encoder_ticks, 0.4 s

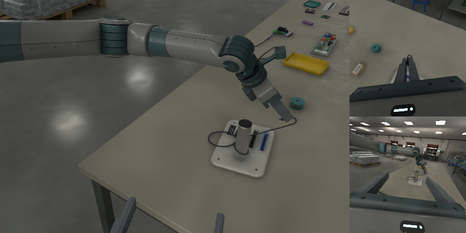R joints 24 30 -8 117 -81 63 -37, 573 -97 1035, 26 96 -7, 96 -26 -2, 128. L joints 76 33 -73 67 50 -63 -138, 909 309 910, 64 5 -77, 8 -100 0, 8. Torso joints 661. Camera 556 -410 1465, 5 80 -60, 100 -6 0
2325,2385,1955,3385,1122,2767,1627,128,2915,2424,1217,2814,2616,1337,483,8,661

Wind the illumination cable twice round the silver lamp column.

2324,2385,1955,3385,1122,2767,1627,128,2931,2261,1215,2626,2604,1438,400,0,661
